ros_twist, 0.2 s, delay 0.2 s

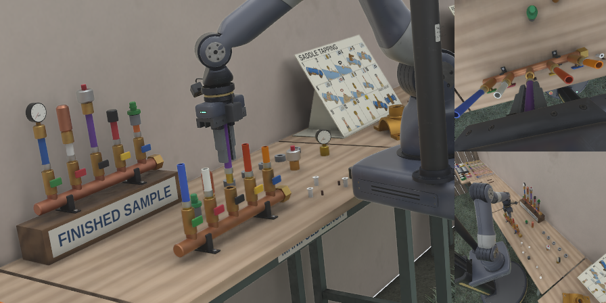R 280 404 175, 0 0 -100, 25 -97 0, 15. Base. Camera -971 1297 562, 79 -57 -24, -60 -79 -13

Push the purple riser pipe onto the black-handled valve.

twist: {linear: {x: 0.014, y: 0.003, z: -0.036}, angular: {x: -0.02, y: 0.09, z: 0.00}}
gripper: {position: 0.000}
cmd_vel: {linear: {x: 0.000, y: 0.000}, angular: {z: 0.00}}
